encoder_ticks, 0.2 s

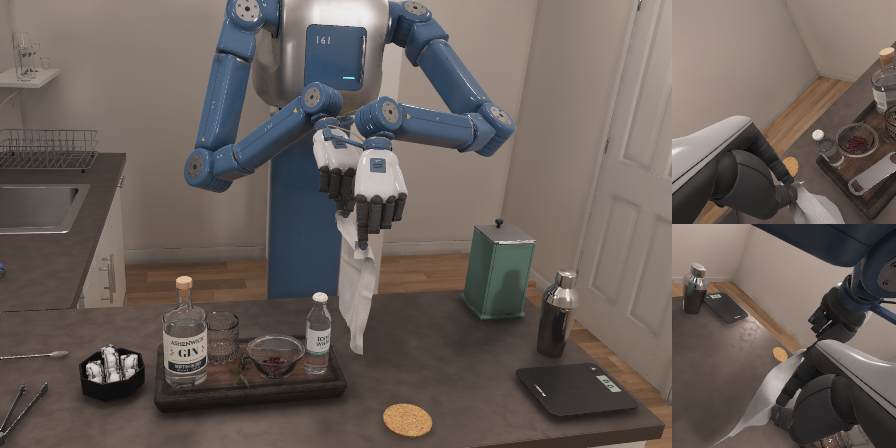R joints 16 16 -36 129 5 -99 31, 581 -52 308, 0 0 -100, 98 18 0, 0, tips 22 58 175, 23 79 176, 9 64 89, -14 61 80, -31 59 72. L joints 56 19 -68 95 28 -80 55, 773 -52 305, 0 1 -100, -98 20 1, 0, tips 21 -54 177, 23 -74 179, 9 -64 89, -15 -61 80, -31 -59 72. Torso joints 746. Camera 1937 -421 797, -91 24 -35, 23 97 7
2232,2232,1641,3515,2106,923,2403,0,22,58,175,23,79,176,9,64,89,-14,61,80,-31,59,72,2683,2261,1277,3129,2365,1143,2670,0,21,-54,177,23,-74,179,9,-64,89,-15,-61,80,-31,-59,72,746

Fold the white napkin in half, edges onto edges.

2225,2240,1631,3498,2127,968,2377,1,22,60,174,23,78,176,10,63,89,-14,62,79,-30,59,73,2671,2286,1276,3130,2387,1195,2620,0,22,-64,174,25,-64,175,9,-63,89,-15,-60,80,-30,-59,73,746
